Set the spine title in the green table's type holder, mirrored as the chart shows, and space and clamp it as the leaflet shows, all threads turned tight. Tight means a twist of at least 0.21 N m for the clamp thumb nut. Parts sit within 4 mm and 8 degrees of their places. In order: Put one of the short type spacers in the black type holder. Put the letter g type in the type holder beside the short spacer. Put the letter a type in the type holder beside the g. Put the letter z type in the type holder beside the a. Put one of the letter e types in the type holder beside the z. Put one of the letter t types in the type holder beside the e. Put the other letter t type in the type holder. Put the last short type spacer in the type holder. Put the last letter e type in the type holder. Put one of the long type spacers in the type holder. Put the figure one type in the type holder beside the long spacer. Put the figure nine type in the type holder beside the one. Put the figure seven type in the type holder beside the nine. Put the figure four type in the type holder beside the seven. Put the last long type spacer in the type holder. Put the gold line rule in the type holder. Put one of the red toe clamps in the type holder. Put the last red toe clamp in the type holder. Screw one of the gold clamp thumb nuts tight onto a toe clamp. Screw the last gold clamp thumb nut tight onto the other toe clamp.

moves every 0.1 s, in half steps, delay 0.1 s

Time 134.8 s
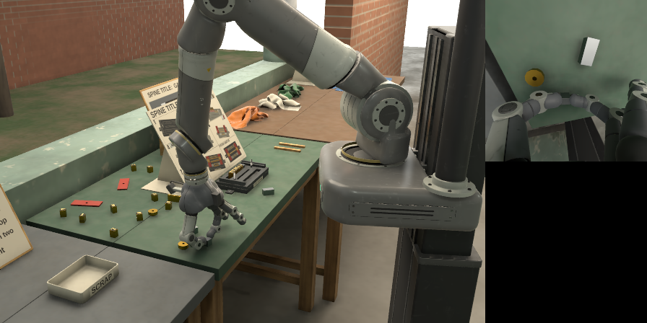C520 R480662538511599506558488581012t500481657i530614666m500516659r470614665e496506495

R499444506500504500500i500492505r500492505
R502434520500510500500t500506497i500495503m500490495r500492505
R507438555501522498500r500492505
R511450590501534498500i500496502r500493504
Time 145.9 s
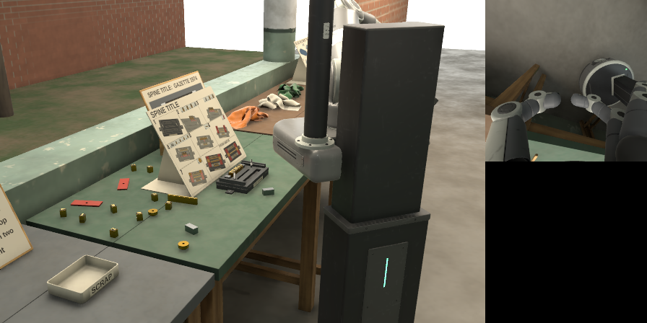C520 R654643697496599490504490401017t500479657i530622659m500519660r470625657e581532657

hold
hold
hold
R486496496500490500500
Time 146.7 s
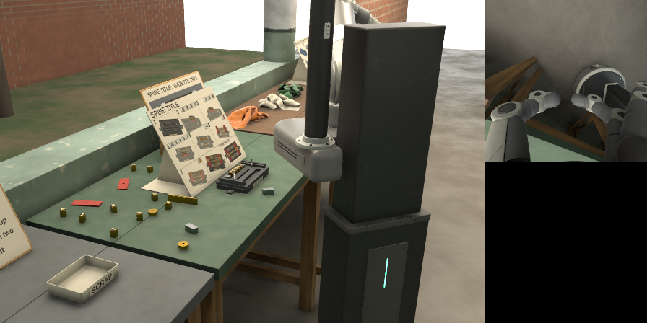C520 R644641694499600490530491405018t500478658i530622659m500519660r470625657e575525654

R382474471499414497500t500499500
R381474468499414497500
R381472468499414497500t500499500m500501500
R382472471501414498500
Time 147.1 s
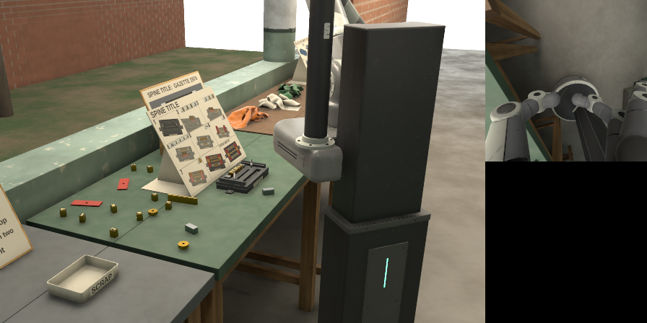C520 R618635688508599494582490443019t500478658i530622659m500520660r470625657e557507642

R382474471501414498500t500499500m500501500
R385474470501414498500t500499500
R385474470501414498500t500499500m500501499
R383474469502416501500t500499500
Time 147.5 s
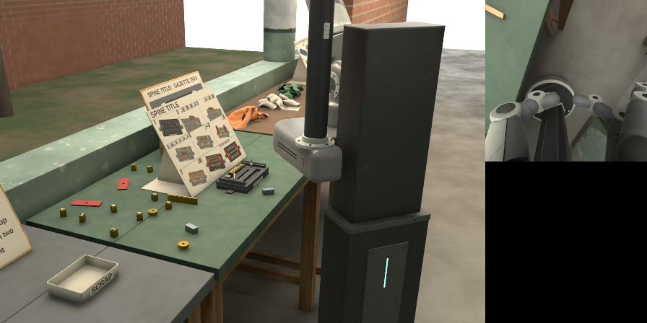C520 R592629681512599502599488507021t500477658i530622659m500521661r470625657e549490624

R385474470502416501500t500498500m500501500
R386474471502414501500t500499500
R385474470501414503500t500499500m500501500
R385474470501416503500m500501500
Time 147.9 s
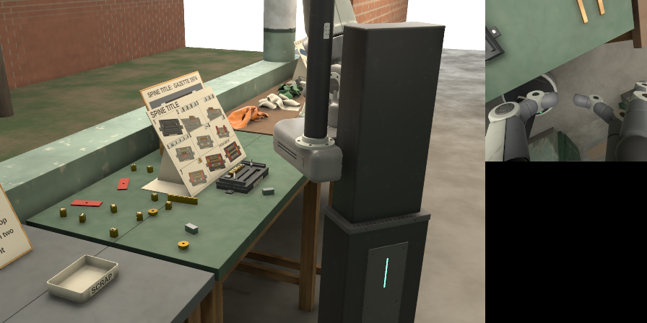C520 R566623675507599511573487567023t500476657i530622659m500522660r470625657e549480606

R386472471501420503500
R387468469500426504500
R390464468500432504500t500499500m500501500
R392460467499442502500
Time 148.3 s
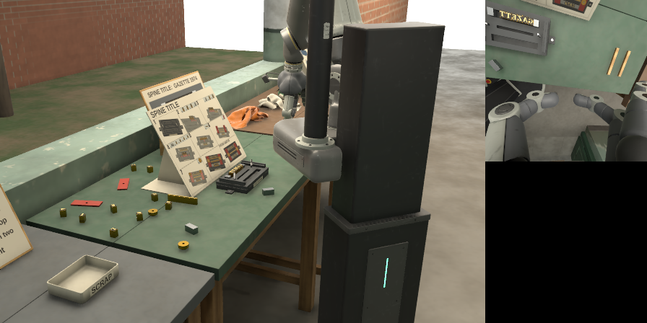C520 R540616668498599515521486597024t500475657i530622659m500523660r470625657e553474595

R391456464499448502500
R391454464498454504500
R396452464498460504500
R395452466498462504500
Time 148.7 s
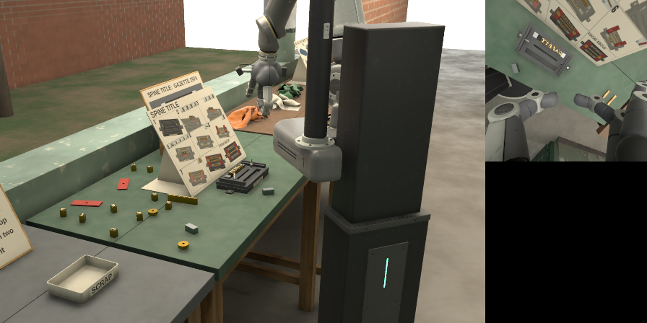C520 R516607660492599513482486597025t500475657i530622659m500523660r470625657e555472587

R392456469498462504500
R387460473499458502500
R385466479497452501500
R382474486497448503500
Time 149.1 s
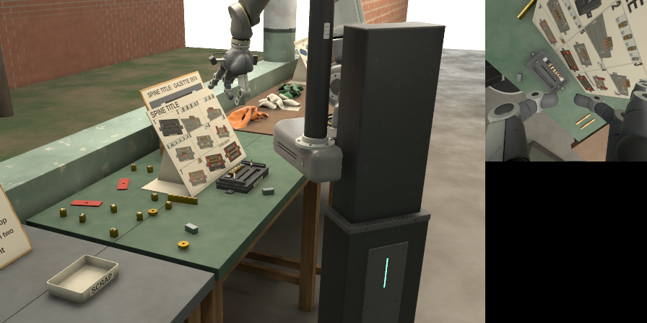C520 R492597653487599509452486586025t500475657i530622659m500523660r470625657e553472584

R380482496498444504500
R381490503498440504500
R379494507498438504500
R378498511498436504500
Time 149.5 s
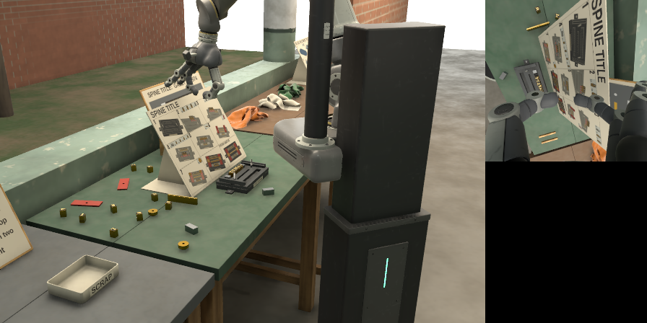C520 R465593652484599501419486557025t500475657i530622659m500523660r470625657e542476592

R378498511498436504500
R380498511497436503500
R384498511497440503500e422574554
R399502511498446504500
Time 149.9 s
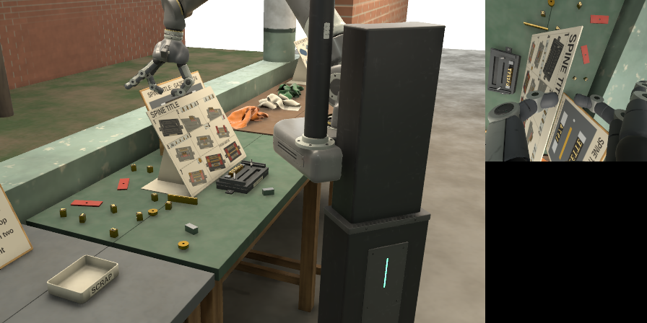C520 R438592653485598490402486511025t500475657i530622659m500523660r470625657e526489605

R414506509498454504500
R422506510499458502500
R434518511499462502500e439580520
R446534509499464502500e442582512
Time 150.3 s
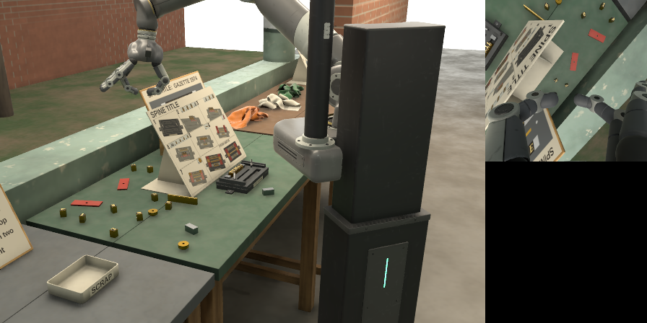C520 R419593655489598484404485476025t500475657i530622659m500524660r470625657e511507614

R453542508499466502500e446590514
R458548510499466502500
R477578514500468500500
R498608514500472500500
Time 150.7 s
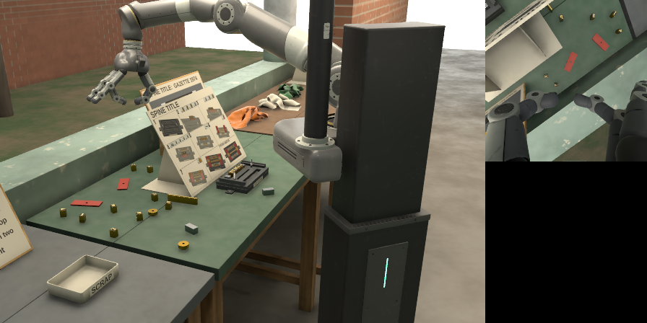C520 R409604657493598481414485451025t500475657i530622659m500524660r470625657e498528617

R517620516499478502500
R528618516499484502500
R531614513502488501500
R531610513502490501500
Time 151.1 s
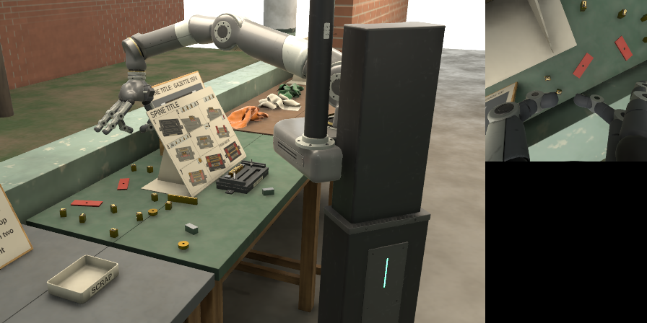C520 R413630660497598479423484438025t500475657i530622659m500524660r470625657e496540622

R526596511500490500500
R519580511499492502500
R512558507501496503500
R507540505502498501500
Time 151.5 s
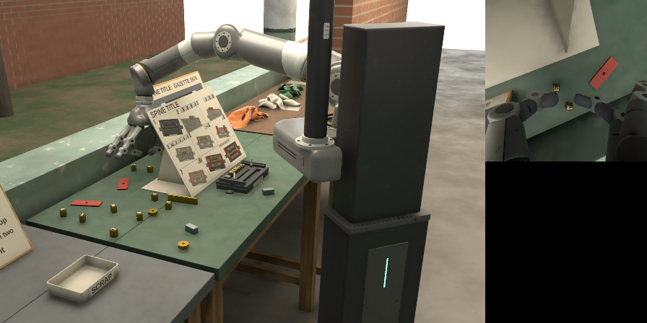C520 R418650663498598479428484433025t500475657i530622659m500524660r470625657e497548626

R501526503
R499520502500498500500
R499510502
hold
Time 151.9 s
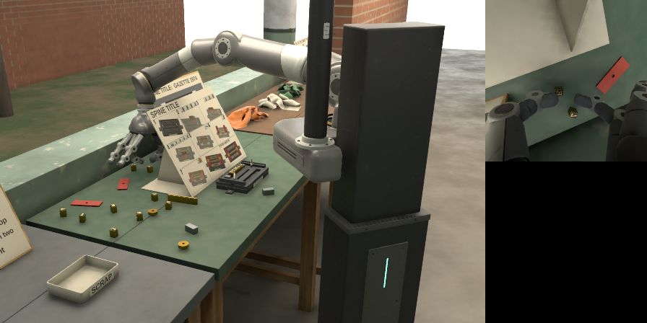C520 R419656663499598479429484432025t500475657i530622659m500524660r470625657e496553626

hold
hold
R500500500
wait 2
R508510508500498500500
R514520513i500502498m500499500
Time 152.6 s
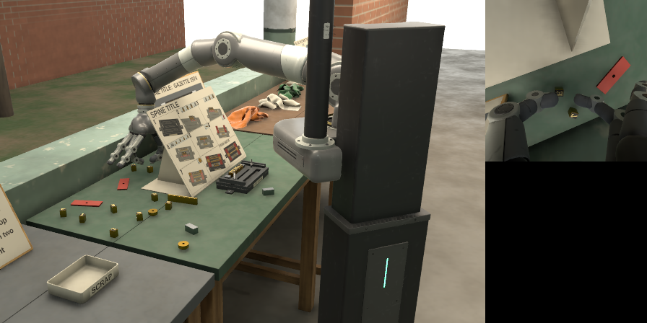C520 R419656663498598479429484431025t500475657i530622659m500524660r470625657e496553626

R510528507500498500500t500502500i500501499m500496499r500498502
R503530497t500503501i500503498m500497500r500500501
R500522496t500505500m500495500
Rt500504500m500495500
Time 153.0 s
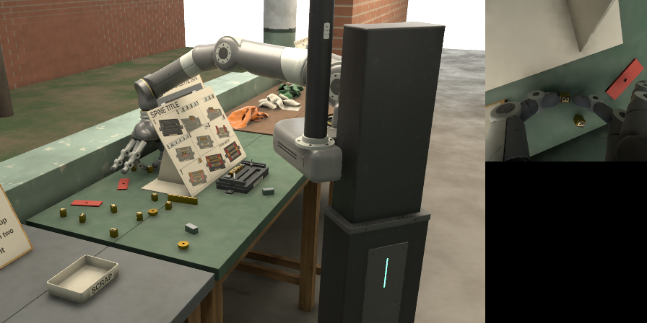C520 R421663664499598479430484430021t500477658i530623659m500521660r470625657e497557627

Rt500504500m500495500
R500500500t500503500m500495500
Rt500500499m500498499
Rt500502498i500495504m500494497r500499501
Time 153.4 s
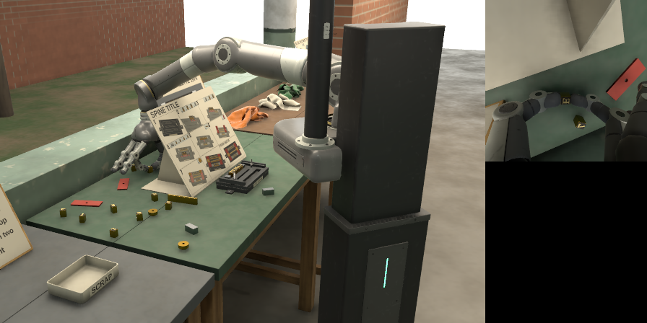C520 R420663664499598479430484431014t500480658i530624657m500517661r470623659e497557627

R502498501t500504497i500493506m500491495r500494505
R502482501t500505497i500492506m500491495r500491507
R501462498t500507497i500492506m500490495r500491507
R497446488i500492506r500492506
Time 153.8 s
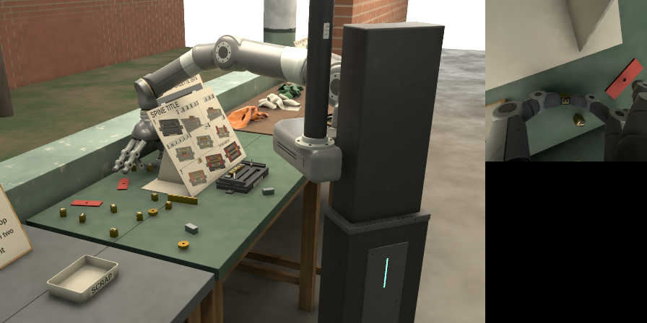C520 R420660664499598479430484430012t500480657i530617663m500515659r470616664e497556627

R488444473500502500500i500492505r500492505
R474456439500508500500i500492505r500493505
R462472405500512500500i500492505r500494504
R455480391501512498500i500492505r500495503
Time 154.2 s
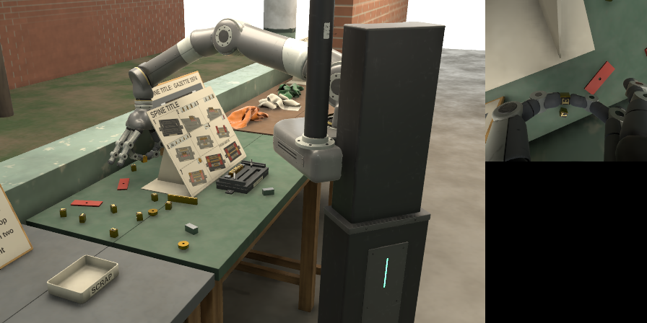C520 R416650654497598479427484434012t500480657i530607670m500515659r470608671e497544624

R454482389500512500500i500492504r500499500
R461482388498512499500i500492504r500500499
R470482387498510499500i500494503r500498501
R489484384500510500500r500495503
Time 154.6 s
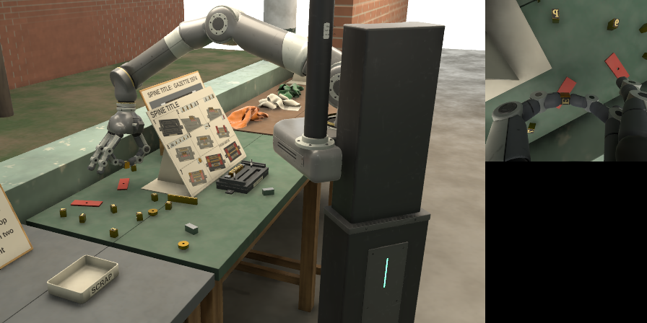C520 R407646630496598480421485441012t500480657i530597675m500515659r470604672e492535613

R511488383500510500500r500494503
R541490394499508502500r500497501
R567496405499506502500r500498501e529420462
R587500420m500491496r500497501
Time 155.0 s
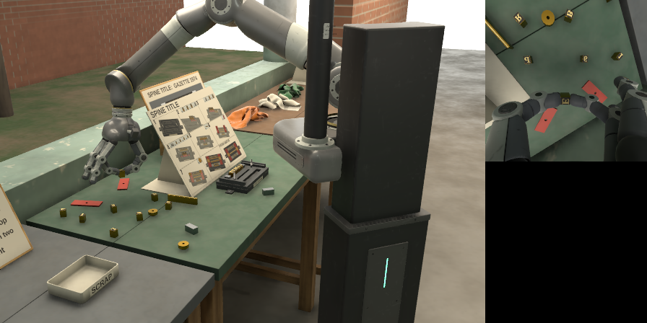C520 R412644605494598480417484446012t500480657i530595676m500515659r470598675e494521603

R598504429498502499500
R604506436
R607506439499500497500
R605506438
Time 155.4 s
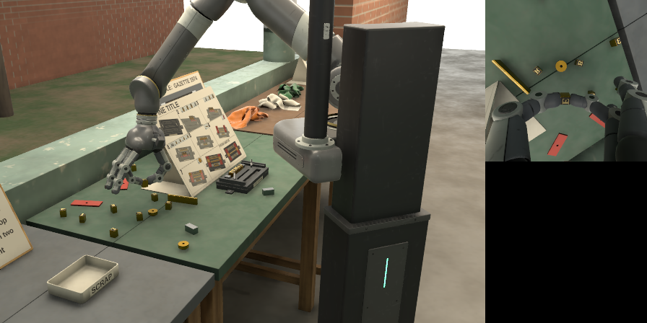C520 R434645589493598480416484448012t500480657i530595676m500515659r470595676e502505597

R605508438499502497500
R604510440499504497500
R603516444501506498500
R592532459500514500500
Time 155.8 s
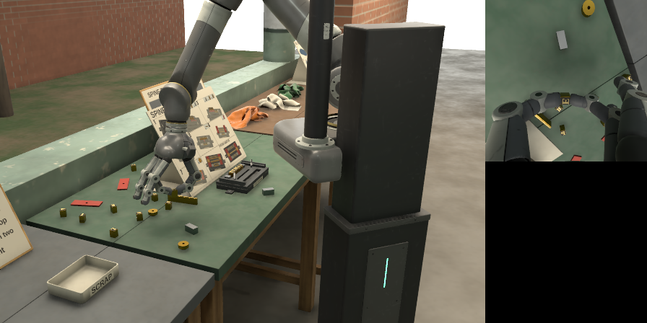C520 R457647576493598481415484450012t500480657i530595676m500515659r470595676e510495593

R574546475498522499500
R544552493499522497500
R516552503499514497500
R503540503500506500500
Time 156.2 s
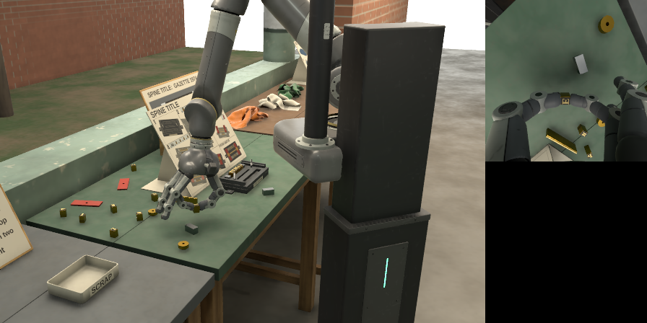C520 R470658571491598482408485463012t500480657i530595676m500515659r470595676e510496593

R501526503
R502512501500500500500
hold
hold
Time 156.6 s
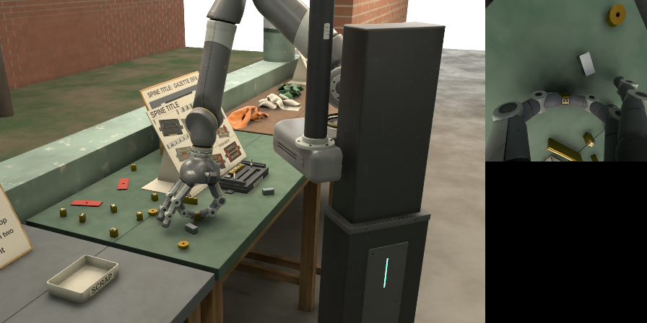C520 R470663572491598482408485464012t500480657i530595676m500515659r470595676e505501595

hold
Rt500503498m500495498
R500500500t500500501m500499500
Rt500498500m500501500
Rt500497500m500502500
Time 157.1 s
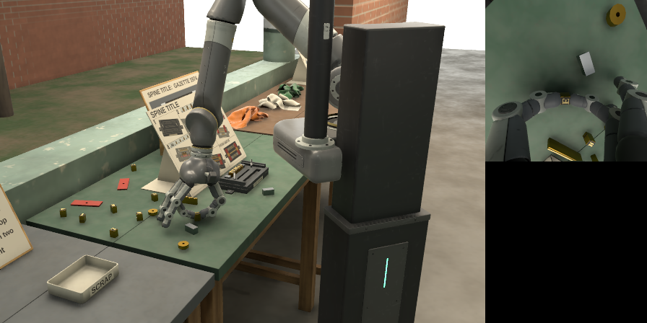C520 R470663572491598482408485464013t500480658i530595676m500516660r470595676e505501595

Rt500496499m500503499
Rt500495500i500508496m500506499r500508496
Rt500497500i500517491m500506500r500517491
Ri500517490r500517490
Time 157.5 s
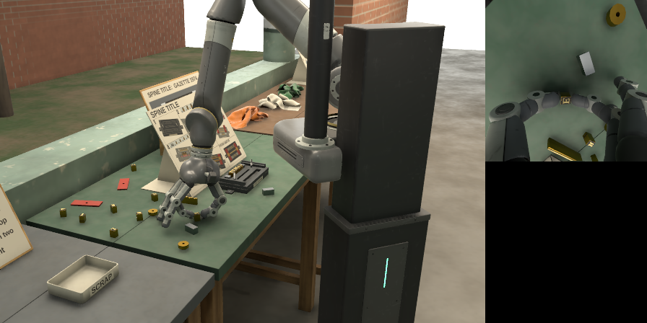C520 R470663572491598482408485464021t500476658i530597675m500520659r470597675e505501595

Ri500516489r500516489
Ri500514490r500513490
Ri500511492r500510492
Ri500506495r500506495
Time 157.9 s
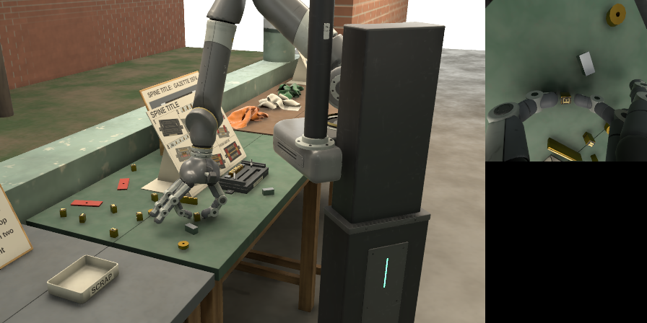C520 R470663572491598482408485464026t500474658i530618662m500524660r470618662e505501595

R500488500
R500472500i500502498
R503458499500510500500r500501499
R503448499502524501500i500504496
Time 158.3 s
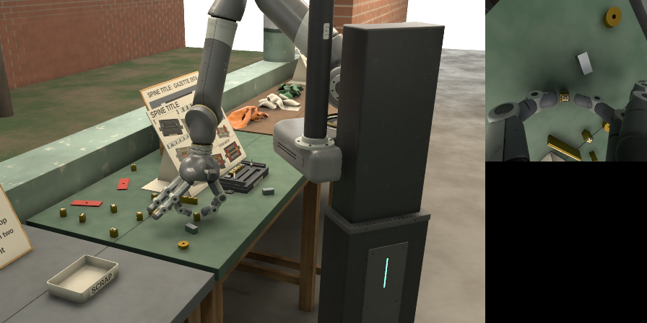C520 R470660572491598482408485464026t500474658i530622660m500524660r470624658e507498595

R500454500503548499500t500501500i500502498m500498500
R501474498503576497500t500503499i500499500m500495498r500496503
R501490498503588497500t500501500i500503497m500499500r500501500
R500494500503582497500t500503499i500502498m500496499r500498502
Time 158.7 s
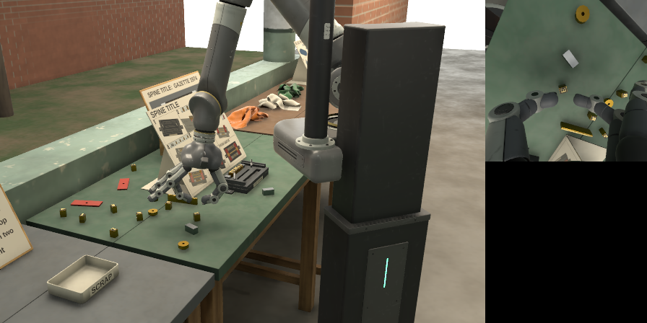C520 R471651572486598488401486501024t500475657i530620661m500522659r470623658e514490585

R500494500503576497500t500501500i500506495m500500501r500502499
R501496498503576497500m500501501r500501499
R499496497503576497500t500500501e496500409
R498496499503576497500t500501501m500501501
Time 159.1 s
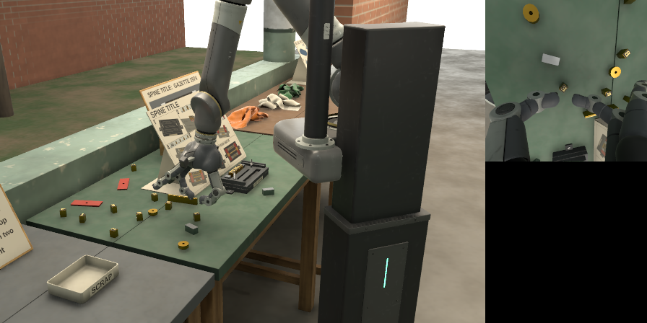C520 R471650572484599499420487559021t500476657i530622659m500520659r470624658e513488568

R499500502502576496500t500501500e497512411
R500502500501576494500e495518415
R499502502501582494500
R497504501500592496500
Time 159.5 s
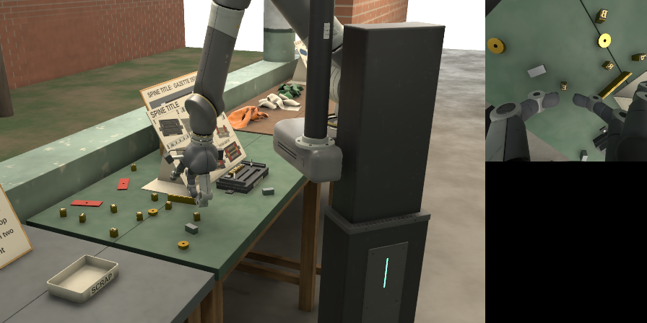C520 R471649572490599508467489594021t500477658i530625657m500521660r470624657e513490550

R498508499500598496500
R497510501498600495500
R497510503497596497500
R498510504496590498500e482532475
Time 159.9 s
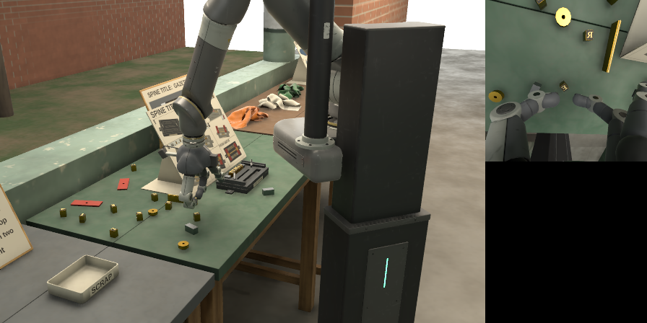C520 R470650572501600510539491592021t500477658i530625657m500521660r470624657e510498531

R501512503496582498500e480520500
R502514501496572498500e480508522
R501516498498556499500e483500530
R504516495500532500500e488500523
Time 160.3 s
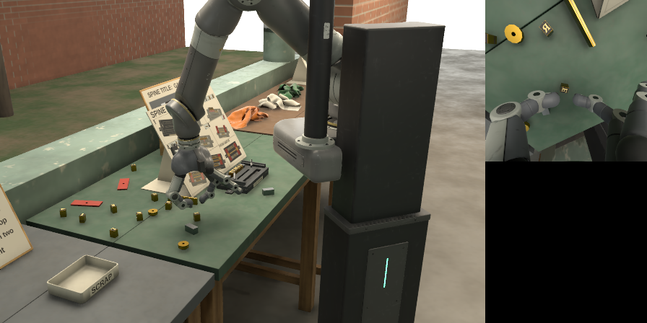C520 R470653573507600505586492550021t500477658i530625657m500521660r470624657e506503529

R504512495500512500500
R503506497499504502500
hold
hold
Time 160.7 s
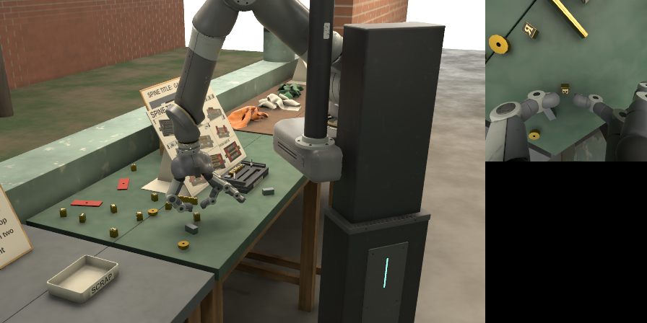C520 R471656572507600503593492535021t500477658i530625657m500521660r470624657e504504532

hold
hold
R499512502500498500500m500499500
R498524504500496500500
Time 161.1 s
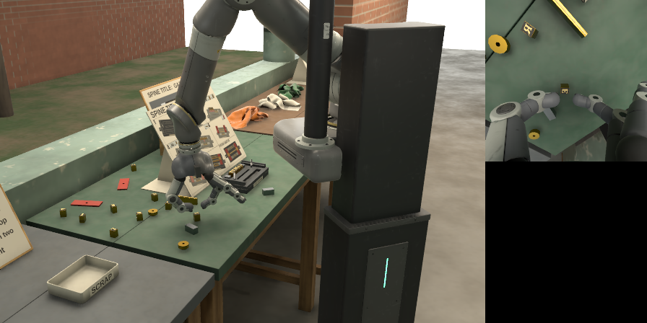C520 R471656572507600503593493536021t500477658i530625657m500521660r470624657e504503533

R501530503500496500500t500502499i500499501m500496498r500499501
R502526501t500503500i500500499m500496500r500501500
R502516501t500504500m500495500
Rt500504501i500501499m500496501
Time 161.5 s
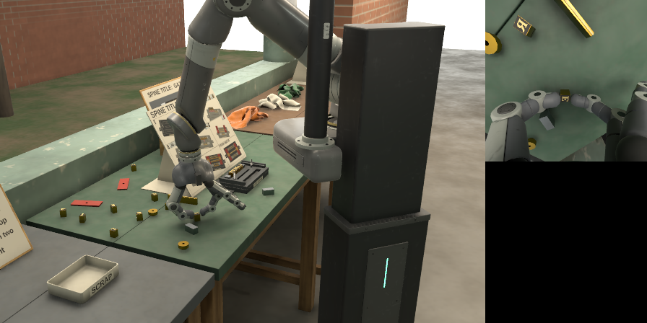C520 R471662572507600503592492538016t500479657i530622659m500518660r470625656e500507534

R500500500t500499500m500499500
Rt500501499i500503498m500496498r500499501
Rt500503497i500498502m500492495r500495504
Rt500506497i500493506m500490494r500491507
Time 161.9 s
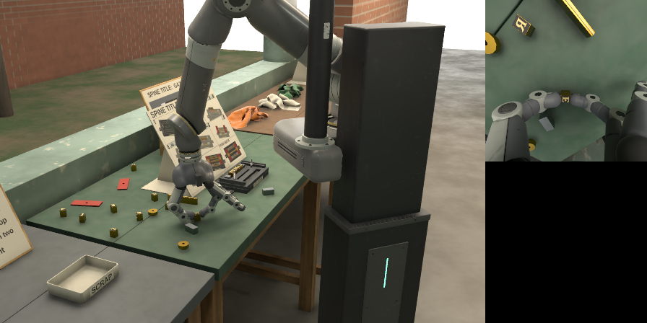C520 R471662572507600503592492538014t500479658i530622659m500516660r470623658e500507534

R500498500t500505497i500492506m500491495r500492506
R500482500t500506498i500492506m500491496r500492506
R501462503i500492505r500492505
R502444505i500492505r500492505e534458508
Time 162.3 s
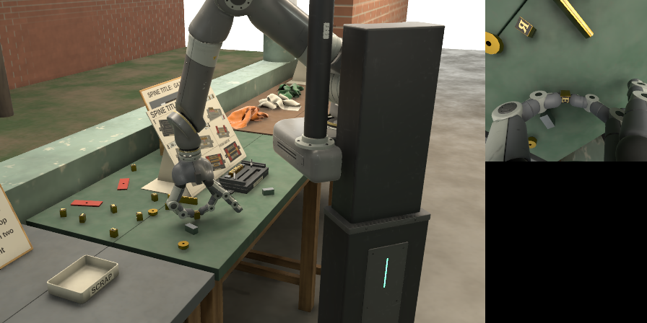C520 R471660572507600503592493537012t500480657i530613667m500515659r470613666e501506534

R505430513501504498500i500492505m500490496r500492505e541446526
R513424540500514496500i500492505r500492505e541446537
R523428569500524496500i500493504m500490495r500492505e532458536
R530450593502532494500t500506497r500493503e508480536
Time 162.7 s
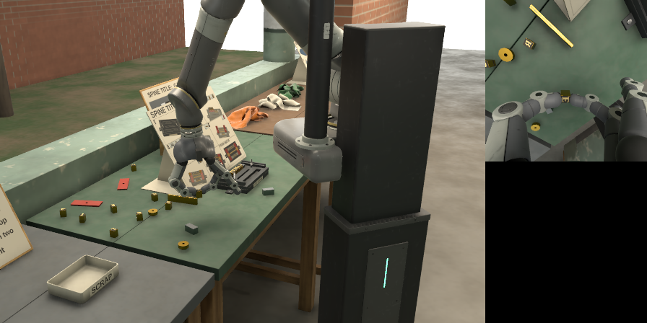C520 R473644579508600503595492531012t500480657i530603673m500515660r470603673e509495539

R533474610503538493500e484500541
R535490615501542492500i500497501r500497501e469514547
R536498618501542494500r500497501e464522554
R539500617501540494500i500497501
